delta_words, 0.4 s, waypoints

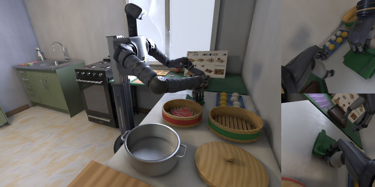R 361 506 945, 0 100 0, 42 0 91, 0, tips 15 42 122, 21 57 124, 4 58 124, -13 55 122, -28 57 109. L 438 416 1079, 16 98 -13, -75 20 63, 50, tips 15 -14 124, 21 -79 125, 4 -80 125, -13 -80 122, -28 -82 110. Base. Camera 521, -3 39 92, 100 8 0

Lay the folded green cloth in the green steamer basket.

R right 2 up 12 away 1 tipaway 0 close 1t501509497i500494498m500498499r500499499l500499500 L right 0 open 1t500500500i500500500m500500500r500500500l500500500
